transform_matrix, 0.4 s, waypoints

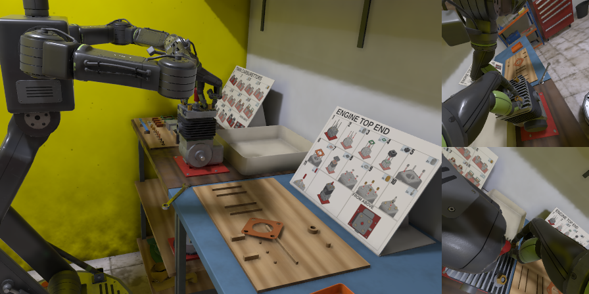R 530 -32 240, 7 6 -100, 100 1 7, 3, tips 15 34 125, 16 60 126, 7 44 74, -10 40 66, -22 39 59. L 461 41 242, -2 -19 -98, -16 97 -18, 2, tips 15 -35 125, 16 -61 126, 6 -43 74, -10 -40 66, -22 -39 59. Base. Camera 113 -1225 559, 34 87 -35, 94 -35 4
right matrix: -0.013 0.997 0.074 0.530 0.998 0.009 0.059 -0.032 0.058 0.075 -0.996 0.240; gripper: 0.003; thumb: 0.015 0.034 0.125; index: 0.016 0.060 0.126; middle: 0.007 0.044 0.074; ring: -0.010 0.040 0.066; little: -0.022 0.039 0.059
left matrix: -0.987 -0.158 -0.023 0.461 -0.151 0.971 -0.187 0.041 0.051 -0.181 -0.982 0.242; gripper: 0.002; thumb: 0.015 -0.035 0.125; index: 0.016 -0.061 0.126; middle: 0.006 -0.043 0.074; ring: -0.010 -0.040 0.066; little: -0.022 -0.039 0.059
base: 0.000 0.000 0.000

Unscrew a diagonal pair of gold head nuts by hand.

right matrix: -0.178 0.982 0.061 0.530 0.982 0.174 0.069 -0.032 0.057 0.073 -0.996 0.240; gripper: 0.000; thumb: 0.016 0.047 0.120; index: 0.018 0.045 0.121; middle: 0.006 0.044 0.071; ring: -0.010 0.040 0.063; little: -0.021 0.039 0.056
left matrix: -0.950 -0.312 0.005 0.460 -0.308 0.934 -0.180 0.042 0.052 -0.173 -0.984 0.241; gripper: 0.000; thumb: 0.016 -0.048 0.120; index: 0.017 -0.048 0.121; middle: 0.006 -0.043 0.071; ring: -0.010 -0.040 0.063; little: -0.021 -0.039 0.057
